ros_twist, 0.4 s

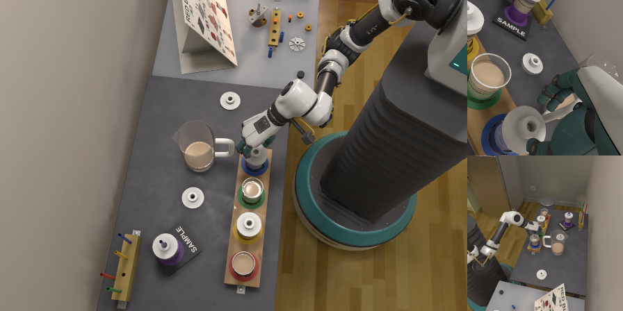R 384 -350 157, 2 -2 -100, 86 -51 2, 44, tips 14 17 124, 24 77 126, 6 76 126, -10 40 66, -21 39 60. Base. Camera 791 -155 1275, -30 -20 -93, -56 83 0

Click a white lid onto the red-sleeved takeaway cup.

twist: {linear: {x: 0.072, y: -0.023, z: 0.060}, angular: {x: 0.00, y: -0.01, z: -0.18}}
gripper: {position: 0.044}
thumb: {thumb_x: 0.000, thumb_y: 0.000, thumb_z: 0.000}
index: {index_x: 0.000, index_y: 0.000, index_z: 0.000}
middle: {middle_x: 0.000, middle_y: 0.000, middle_z: 0.000}
ring: {ring_x: 0.000, ring_y: 0.000, ring_z: 0.000}
little: {little_x: 0.000, little_y: 0.000, little_z: 0.000}
cmd_vel: {linear: {x: 0.000, y: 0.000}, angular: {z: 0.000}}
